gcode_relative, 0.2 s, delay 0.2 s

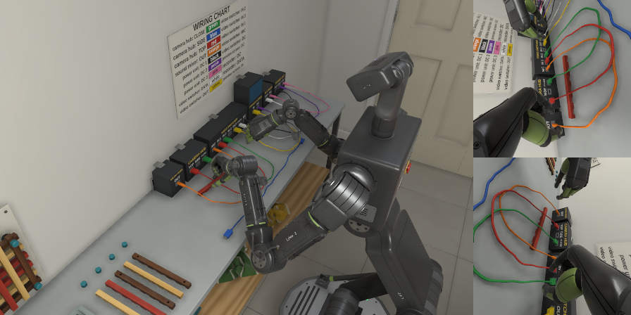R 533 -178 942, 50 -25 -83, 47 88 3, 16, tips 15 25 124, 16 68 125, 6 43 74, -10 40 66, -21 40 59. L 532 114 943, 55 31 -77, -50 87 -1, 16, tips 15 -26 124, 15 -69 125, 7 -44 74, -10 -40 66, -22 -39 60. Base. Camera -106 1000 1911, 41 -67 -62, -86 -51 -1

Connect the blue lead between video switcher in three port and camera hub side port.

T1 G91 G1 X-16.3 Y-6.8 Z-1.5 A0.0 B-0.3 C-7.5 S16.0
T2 G91 G1 X-17.1 Y14.2 Z-1.7 A-0.2 B-0.1 C7.9 S15.8
